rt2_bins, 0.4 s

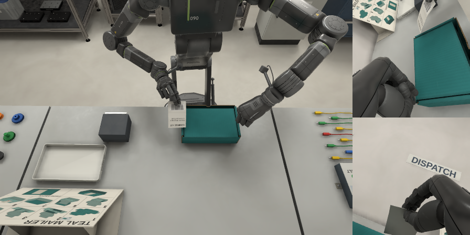R 381 -141 1016, 86 33 -39, 42 -4 91, 0, tips 15 40 123, 24 50 125, 7 51 125, -10 43 56, -22 41 51. L 480 116 1007, 0 0 -100, -27 96 0, 0, tips 21 -45 81, 17 -48 125, 6 -43 75, -10 -40 66, -22 -39 60. Base. Camera 887 -168 1740, -51 2 -86, 7 100 -2

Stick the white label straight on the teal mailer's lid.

0 145 200 128 129 127 129 254 128 128 128 128 128 128 128 128 128 128 128 128 128 128 128 128 129 128 128 128 128 255 128 128 128 128 128 128 128 128 128 128 128 128 128 128 128 128 128 128
